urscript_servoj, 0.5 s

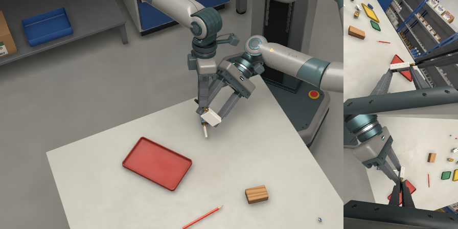R joints 106 10 -94 86 -89 82 -51, 673 57 181, 27 8 -96, 76 60 26, 8. L joints 81 35 -98 130 6 -83 -29, 670 72 108, 91 -19 -36, 19 -58 79, 59. Torso joints 633. Camera 1547 571 1524, -48 -34 -81, -50 86 -7
servoj([1.8456, 0.1734, -1.6373, 1.4976, -1.5501, 1.4279, -0.8914]) # right
rq_move(240) # right
servoj([1.4113, 0.6071, -1.7163, 2.2652, 0.1067, -1.4432, -0.5072]) # left
rq_move(138) # left
set_torso([0.633])

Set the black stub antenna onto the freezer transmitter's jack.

servoj([1.8332, 0.0181, -1.6476, 1.1310, -1.3577, 1.6426, -0.7839]) # right
rq_move(254) # right
servoj([1.4125, 0.6084, -1.7172, 2.2678, 0.1025, -1.4403, -0.5097]) # left
rq_move(157) # left
